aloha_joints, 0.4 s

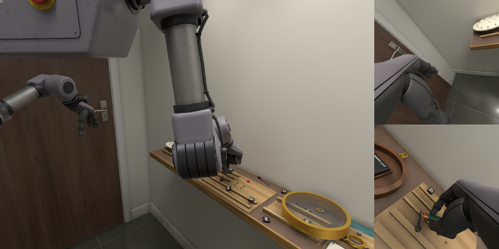R joints -14 9 98 -14 -58 42, 379 -375 52, -6 1 -100, 83 -55 -6, 1, tips 14 35 124, 21 57 125, 5 45 63, -12 42 56, -28 39 52. L joints -9 23 124 -164 76 -167, 403 223 199, 0 0 -100, -100 0 0, 96, tips 15 12 123, 26 -105 124, 5 -106 125, -16 -106 122, -40 -102 103. Torso joints 661. Base. Camera -400 -299 466, 96 11 -28, 11 -99 0
[-0.161, 0.398, 2.168, -2.861, 1.330, -2.915, 1.00, 0.015, 0.012, 0.123, 0.026, -0.105, 0.124, 0.005, -0.106, 0.125, -0.016, -0.106, 0.122, -0.040, -0.102, 0.103, -0.241, 0.159, 1.705, -0.243, -1.011, 0.730, 0.01, 0.014, 0.035, 0.124, 0.021, 0.057, 0.125, 0.005, 0.045, 0.063, -0.012, 0.042, 0.056, -0.028, 0.039, 0.052, 0.661, 0.000, 0.000, 0.000]

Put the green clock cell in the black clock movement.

[-0.161, 0.398, 2.167, -2.861, 1.329, -2.915, 1.00, 0.015, 0.012, 0.123, 0.026, -0.105, 0.124, 0.005, -0.106, 0.125, -0.016, -0.106, 0.122, -0.040, -0.102, 0.103, -0.193, 0.192, 1.735, 0.141, -0.967, -0.025, 0.00, 0.017, 0.048, 0.120, 0.020, 0.045, 0.120, 0.005, 0.045, 0.063, -0.012, 0.042, 0.056, -0.027, 0.039, 0.052, 0.661, 0.000, 0.000, 0.000]
